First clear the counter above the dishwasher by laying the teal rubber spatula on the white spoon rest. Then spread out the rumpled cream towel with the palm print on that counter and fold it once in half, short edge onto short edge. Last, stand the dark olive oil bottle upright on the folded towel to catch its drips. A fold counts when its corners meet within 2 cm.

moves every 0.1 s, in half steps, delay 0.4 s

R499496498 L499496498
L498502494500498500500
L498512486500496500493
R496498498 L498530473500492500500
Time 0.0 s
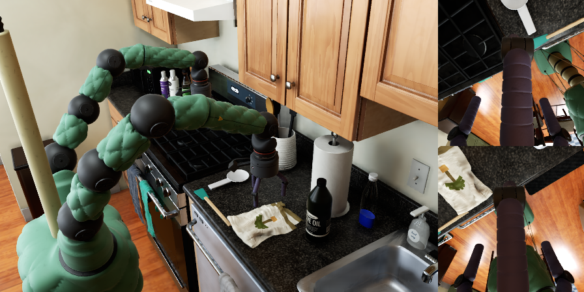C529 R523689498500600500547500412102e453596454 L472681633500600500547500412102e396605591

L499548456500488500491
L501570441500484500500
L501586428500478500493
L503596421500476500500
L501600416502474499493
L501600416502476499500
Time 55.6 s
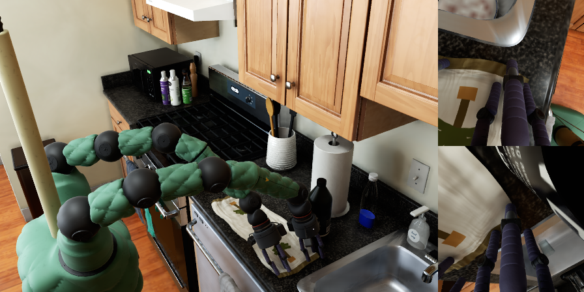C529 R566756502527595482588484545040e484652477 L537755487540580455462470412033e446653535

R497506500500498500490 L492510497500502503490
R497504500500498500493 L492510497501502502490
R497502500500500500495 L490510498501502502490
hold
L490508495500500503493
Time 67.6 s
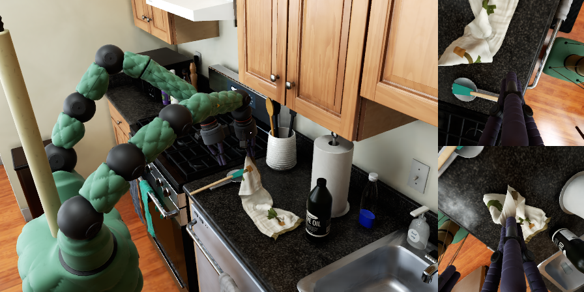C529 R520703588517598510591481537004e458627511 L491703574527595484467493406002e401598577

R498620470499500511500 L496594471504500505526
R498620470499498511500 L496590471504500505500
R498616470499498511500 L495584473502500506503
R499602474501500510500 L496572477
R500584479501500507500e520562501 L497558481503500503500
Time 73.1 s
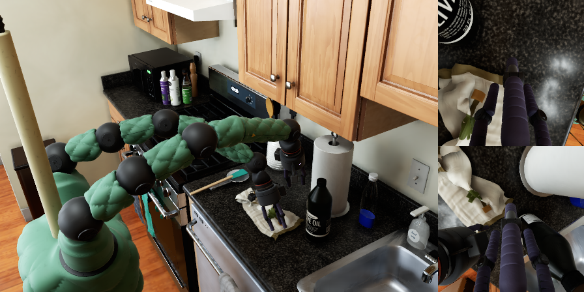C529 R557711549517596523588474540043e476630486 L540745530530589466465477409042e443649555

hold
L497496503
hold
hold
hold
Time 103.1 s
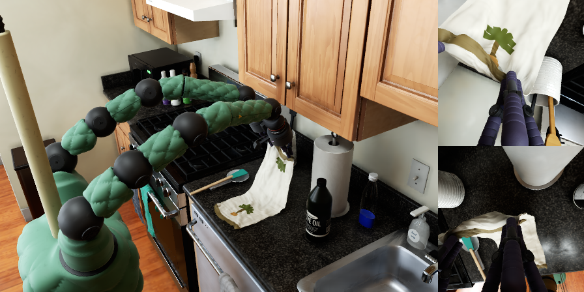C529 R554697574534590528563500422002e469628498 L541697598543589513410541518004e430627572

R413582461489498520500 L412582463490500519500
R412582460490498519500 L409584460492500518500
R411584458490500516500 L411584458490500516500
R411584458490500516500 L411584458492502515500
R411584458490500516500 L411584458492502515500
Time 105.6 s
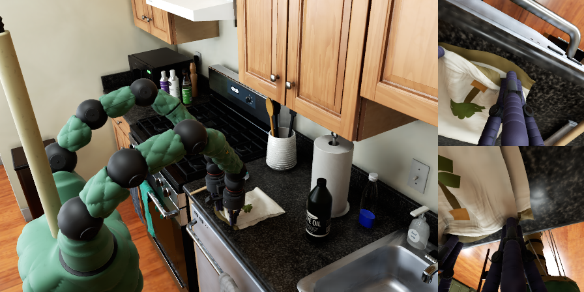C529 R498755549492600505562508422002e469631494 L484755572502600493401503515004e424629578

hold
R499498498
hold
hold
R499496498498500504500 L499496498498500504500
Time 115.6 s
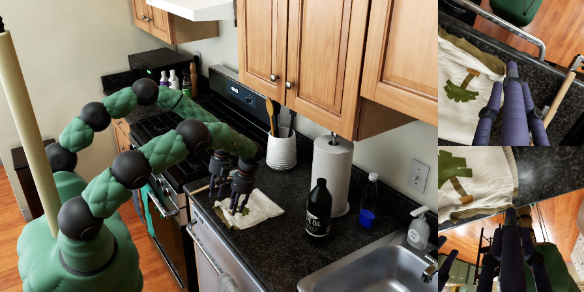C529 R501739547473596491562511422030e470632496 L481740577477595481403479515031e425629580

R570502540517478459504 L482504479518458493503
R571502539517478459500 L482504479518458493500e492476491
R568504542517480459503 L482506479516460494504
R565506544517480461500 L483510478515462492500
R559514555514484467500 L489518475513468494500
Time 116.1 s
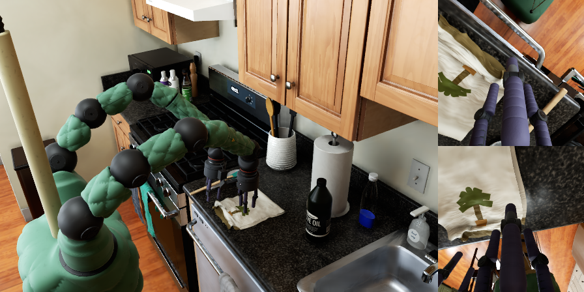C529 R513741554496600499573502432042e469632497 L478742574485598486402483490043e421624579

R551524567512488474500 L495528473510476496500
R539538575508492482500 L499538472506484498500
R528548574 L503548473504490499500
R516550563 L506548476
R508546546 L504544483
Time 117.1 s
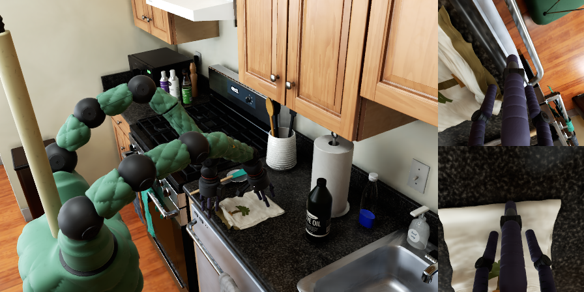C529 R534752578530594516582483445050e469650509 L476754564493600497412493454050e424625574

R514498507
R517500507
R518498508
R515498505
R511498504
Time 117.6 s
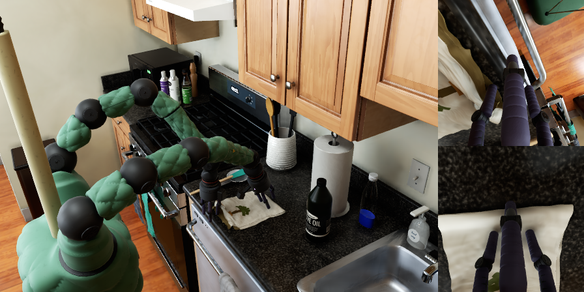C529 R535756580530594516582483445050e469655511 L476757564494600497412494453050e425628574

R507498502
hold
R500498500
hold
hold
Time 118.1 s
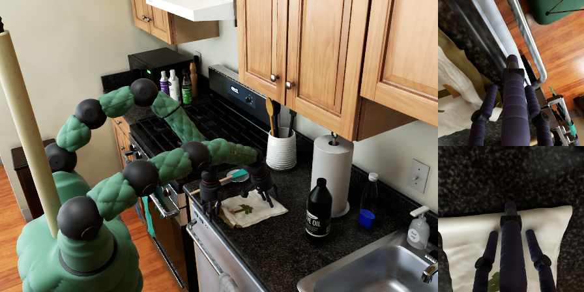C529 R539756582530594516582483445050e469659512 L476757564495600498412494453050e425628574

hold
R500498500
R503498500500498497500
R504498502502498496500
R508498503503500495500
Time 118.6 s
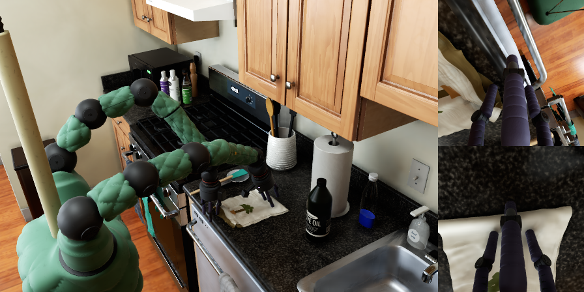C529 R539756582530594516582483445050e469660513 L476757564495600498412494453050e425628574

R510498505503500495500
R511498504503500495500
R508498503503500495500
R506498500
R503498500
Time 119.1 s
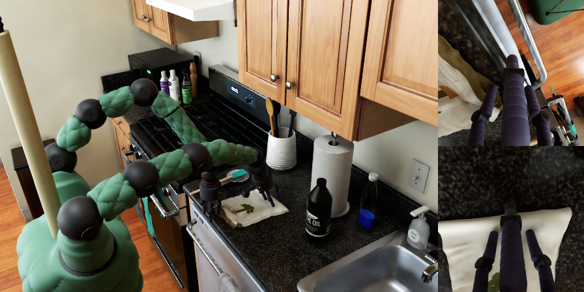C529 R540756583531594517582482445050e469660513 L476757564495600498412494453050e425628574

hold
hold
hold
R499492496 L494500500
R498486491 L494494500
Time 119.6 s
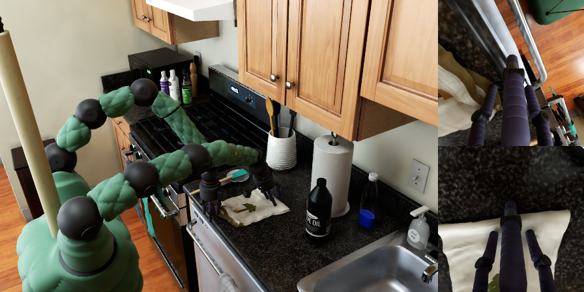C529 R542755584534592518581481445050e469661513 L476757564495600498412494453050e425628574

R495474486503502500500 L493488504
R489466478505502503490 L494480508497500503497
R480462467512506508493 L495474515497500505500
R470466460519508513484 L496472522495500507494
R462474453524510519500 L498476528494500511500
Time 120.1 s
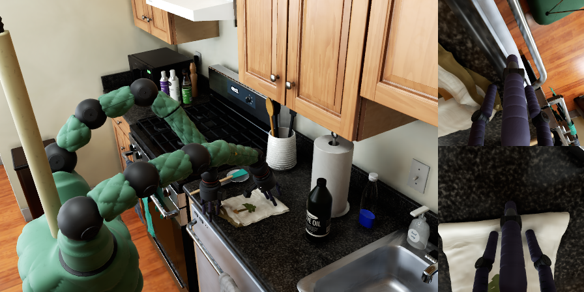C529 R542755583534592518581481445050e469660512 L476757564494600497412494454050e425627574

R458482452528512523474e524434436 L499480535493500514496
R454486450532514525500e524442434 L500482537493500514500
R449490451532516525487 L502482538493500514500
R442490452530514522500 L499484533494500511500
R432492456526512520500 L500486527495500510497
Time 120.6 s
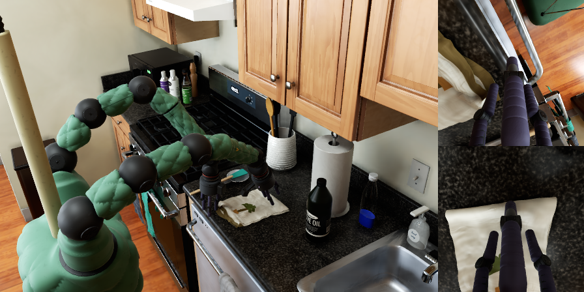C529 R538749577529592526580491440046e471647504 L475753567490599495412489454044e423626576

R418496460519508515500 L502490517497500508500
R407498467512506511500 L502496511
R397504473 L504498505
R392508480503500503497 L503500500
R396514487 L503500497
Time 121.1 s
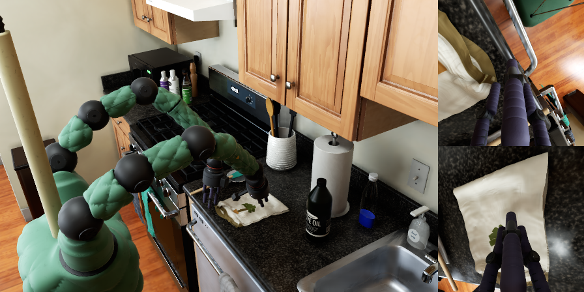C529 R527747568518588543572518433018e474635490 L476750575481598490414479455037e424629580

R407518494 L503502495
R426524501500500500500e497498521 L505502493
R446526505 L503500492
R463526506 L502500493
R477520504 L502498493
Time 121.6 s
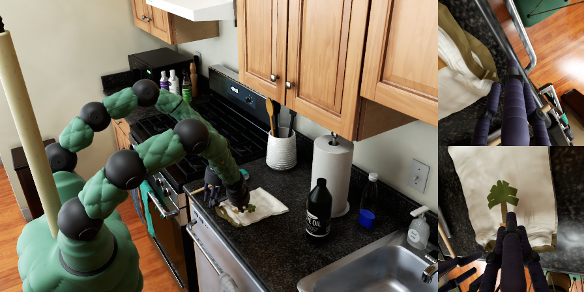C529 R506749562515587548570525433015e470627486 L477750576479597489414476455037e425631580

R489512502 L500498494
R494508500
hold
L499498498
hold
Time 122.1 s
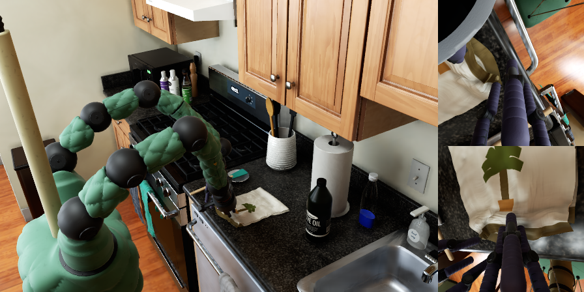C529 R496754563515587548570525433015e470627489 L478750575479597489414476455037e426631579

hold
L499502498
L499506498
R497500500 L497514500
L497518500
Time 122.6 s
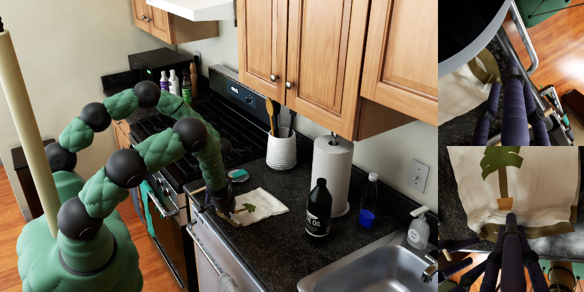C529 R495755563515586548570525433015e470628490 L478750575479597489414476455037e426632579

L497520500
L497516500
L497512503
hold
L494502505
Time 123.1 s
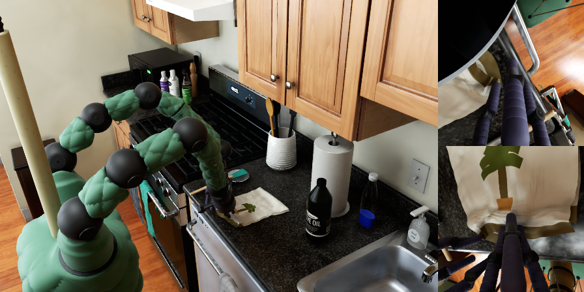C529 R495755563515587548570525433015e470628490 L478753575479597489414476455037e427633579

L491500508
L488500513
L486500517
L486500517
L488500516
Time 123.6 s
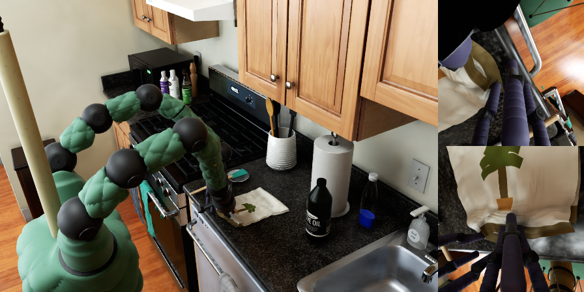C529 R495755563515586548570525433015e470628490 L478755575479597489414477455036e427635580

L489500512
L491500508
hold
hold
hold
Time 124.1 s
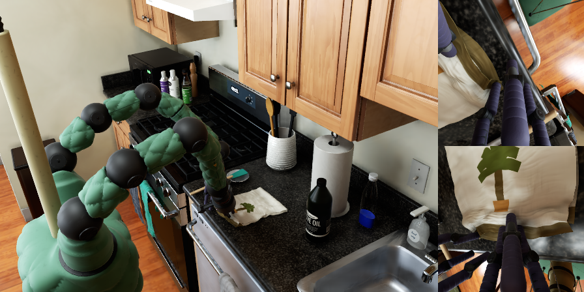C529 R495755563515586548570525433015e470628490 L476755579479597489414477455037e426634582

L496500501
L494500502
L494500505
L492500507
L492500507
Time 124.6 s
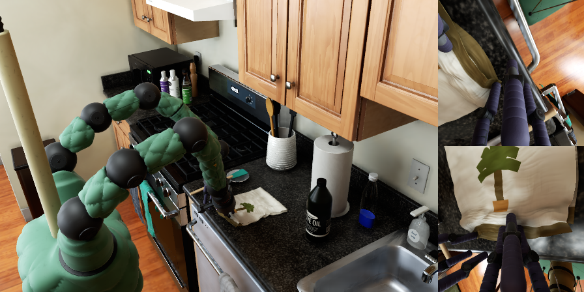C529 R495755563515587548570525433015e470628490 L476755580479597489414477455037e425634582

L492498507
L494492505
L493486504
L490472506
L485462510
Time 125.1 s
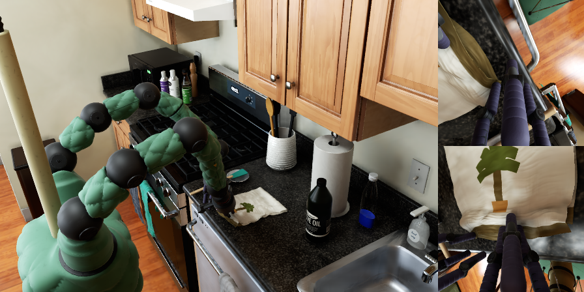C529 R495756563515587548570525433014e470628490 L475755581479597489414477455037e425634583

L481454514
L479456516
L482464513
L485474510
L491484505
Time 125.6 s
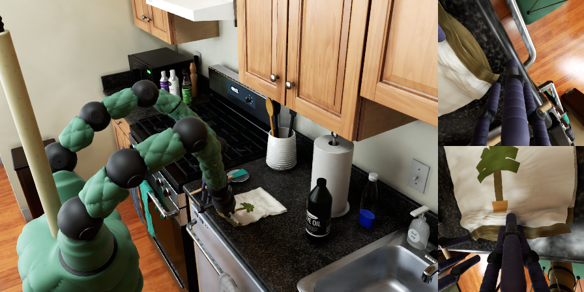C529 R495755563515587548570525433015e470628490 L474752582479597489414476455037e423632584

L494490502
hold
hold
hold
R499492498 L490494501500498500500
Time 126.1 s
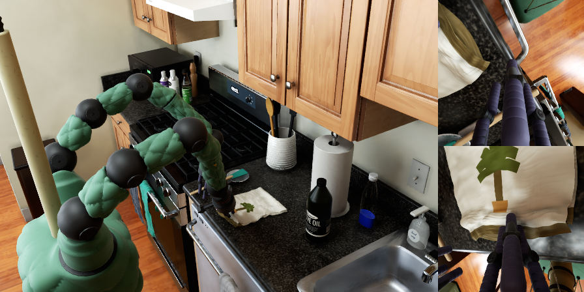C529 R495755563515587548570525433015e470628490 L471745585479597489414476455037e419626585

R500482497 L479488503502496499503
R508464491499500496500 L457480508503492497500
R515444484496500493500 L440472513505488496506
R526428475495500488500 L424464516505484496500
R533422471494500487500 L417460517506482495500
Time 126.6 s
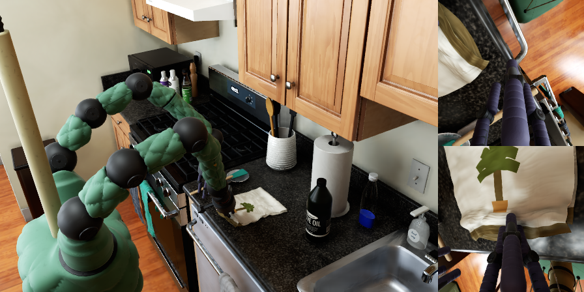C529 R495755563515587548570525433015e470628490 L470745585479597489414476454037e419626585

R539418463494500484500 L411460519506482495503
R545416458491500481500 L409458521507480496500
R550410454492502478500 L405456522507480496500
R554404450490502477500 L401454523507478496503
R557396447489502475500 L398452523506478495505
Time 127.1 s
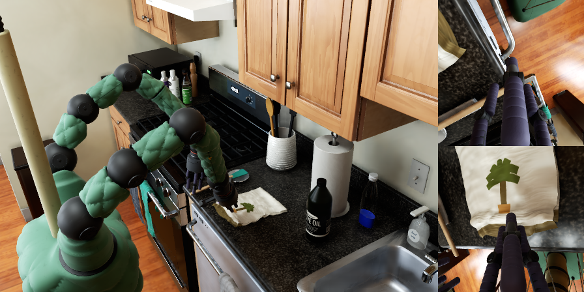C529 R499744560520586546571520432015e469618486 L458740588482598490418480446043e408616588

R560392445489500475500 L404456520506480495500
R563394445489500475506 L417462517506482495500
R573400447489500475500 L437472513506486498500
R583408449489502475518 L460480509
R594420453490502477500 L477488504
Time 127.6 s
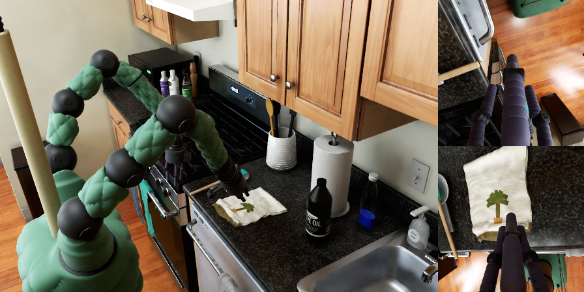C529 R511725551533585541572505431015e463606476 L438731593488599493427486434051e389604589

R604432452492502478531
R612440452492500478500
R617444454492500478523
R618448453492500478500
R616448457493500480516
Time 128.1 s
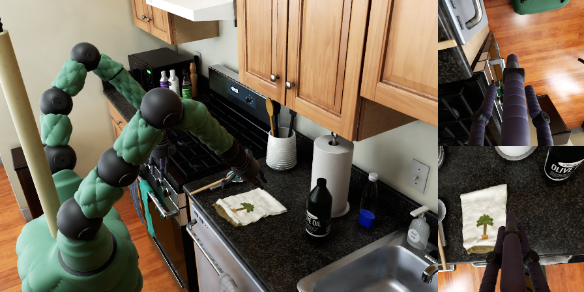C529 R527705540548581534571487431022e457598467 L426726596491599495433490427051e377597587

R608452459494502481500
R593456464494502484506
R569466472494502487500
R547476481496500490500
hold
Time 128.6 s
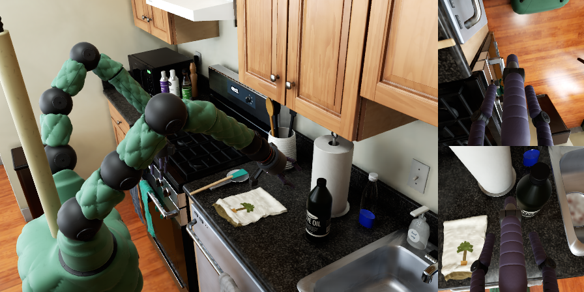C529 R551694531560574530568472432067e460600463 L425726596491599495433490427051e376597587

R509492495
hold
hold
R499498498
R503502500
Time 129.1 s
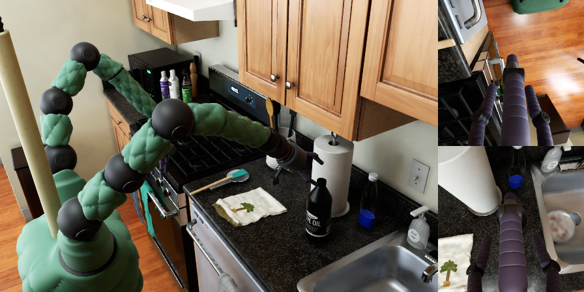C529 R566688525566570527565464433073e463603462 L425726596491599495433490427051e376597587

R508508503
R519520510
R530532513
R537540515
R540542515
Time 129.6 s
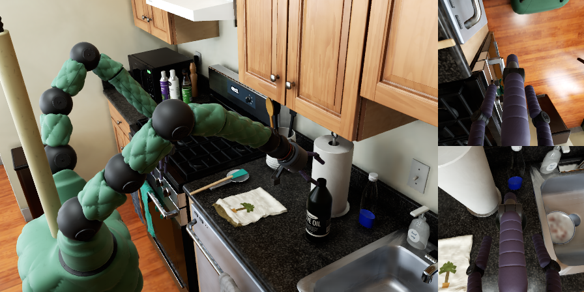C529 R567688525567569527565464433073e464603462 L425726596491599495433490427051e376597587

R536536514
R529528512
R519518507
R511512504
hold
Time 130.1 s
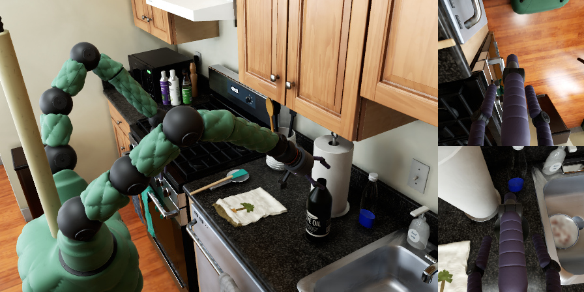C529 R573695528566570527565464433073e469610466 L425726596491599495433490427051e376597587

hold
hold
R497496500500500500460
R497496500500500500460
R497496500500500500460
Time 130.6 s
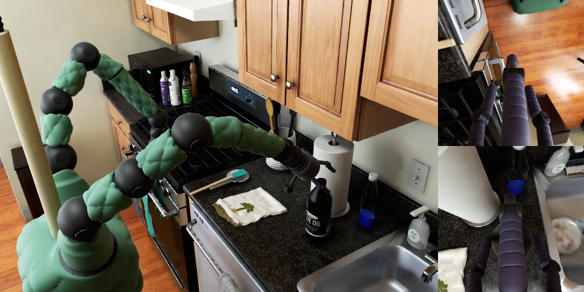C529 R578700530567569527565464433073e473616469 L425726596491599495433490427051e376597587

hold
R496498498500500500460
R496498498500500500460
hold
hold
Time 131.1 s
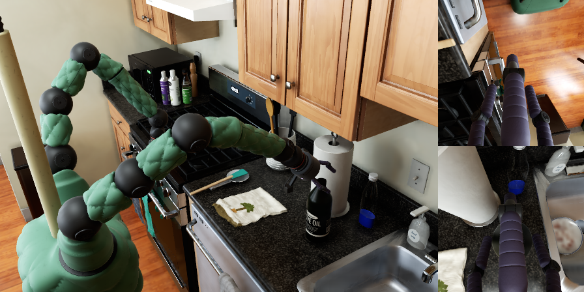C529 R578700530567570527565464433070e473616469 L425726596491599495433490427051e376597587

hold
hold
hold
hold
R496490498
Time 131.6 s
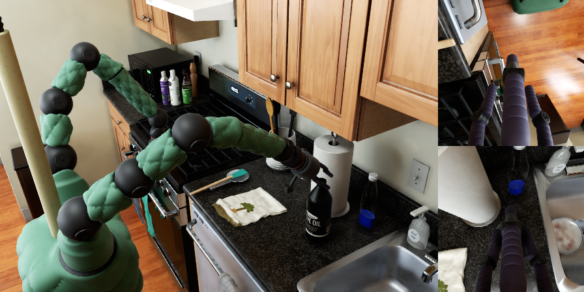C529 R578700530567570527565464433037e473616469 L425726596491599495433490427051e376597587

R496484498
R491470502
R485456508500498500500
R472446519502496499500
R457448532500492497500
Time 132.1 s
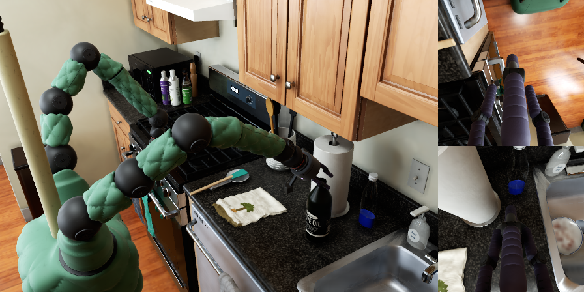C529 R578700530566570527565464433037e473616469 L425726596491599495433490427051e376597587

R436460545500488497500
R424470559502486499500
R416480568502484499500
R411486572500484500500
R411490572500484500500
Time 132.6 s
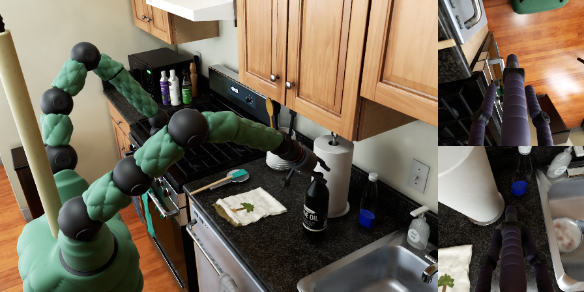C529 R575694533566570528566464434037e470612469 L425725596490599495433490427051e376597587

R410490570500484500500
R410490570500482500500
R410490570500482500500
R410492570500482500500
R412490569500484500500
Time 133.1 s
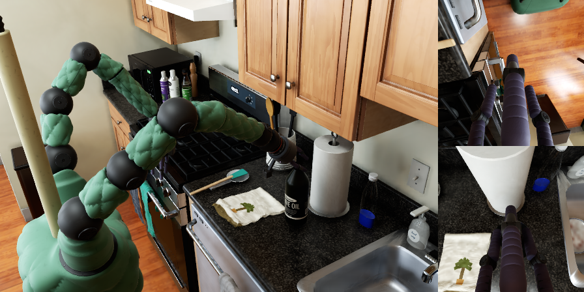C529 R559691547563570535573464442037e464606472 L425726596490599495433490427051e376597587

R412490569500484500500
R410492568500484500500
R415492566502484499500
R419494563502484499500
R430500550500486500500
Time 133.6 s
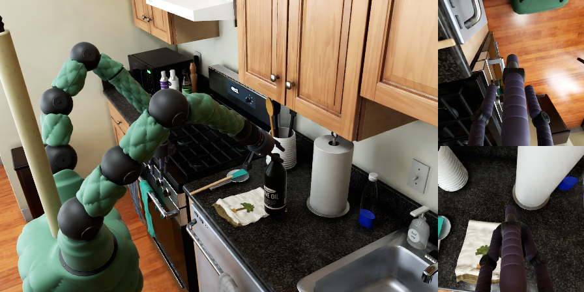C529 R541690563558569543580464452037e459602477 L425726596490599495433490427051e376597587

R445504537500490500500
R466506522500494500500
R479506510500496500500
hold
hold
